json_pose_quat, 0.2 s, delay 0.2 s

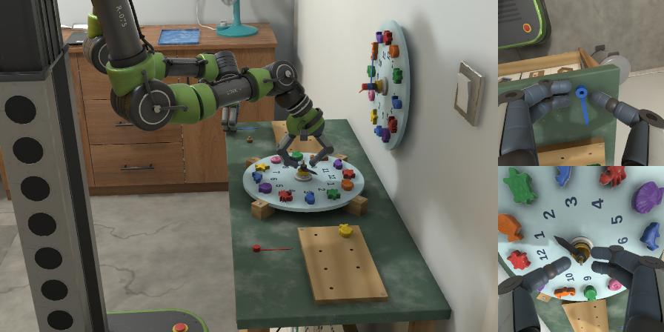R 495 -1 69, -1 0 -100, -99 11 1, 26, tips 0 -22 129, 12 21 130, -12 21 131. L 339 412 5, 2 6 -100, 25 97 7, 26, tips 0 22 130, 12 -21 131, -12 -21 131. Base. Camera 277 -1315 728, 6 89 -44, 100 -7 -1
{"right": {"position": [0.495, -0.001, 0.069], "rotation": [0.004, 0.668, -0.744, 0.000], "gripper": 0.026, "thumb": [0.000, -0.022, 0.129], "index": [0.012, 0.021, 0.130], "middle": [-0.012, 0.021, 0.131]}, "left": {"position": [0.339, 0.412, 0.005], "rotation": [0.006, 0.126, 0.991, 0.033], "gripper": 0.026, "thumb": [0.000, 0.022, 0.130], "index": [0.012, -0.021, 0.131], "middle": [-0.012, -0.021, 0.131]}, "base": [0.000, 0.000, 0.000]}

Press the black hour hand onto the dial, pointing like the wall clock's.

{"right": {"position": [0.496, -0.002, 0.067], "rotation": [0.000, 0.726, -0.688, 0.000], "thumb": [0.000, -0.023, 0.129]}, "left": {"middle": [-0.012, -0.021, 0.130]}}
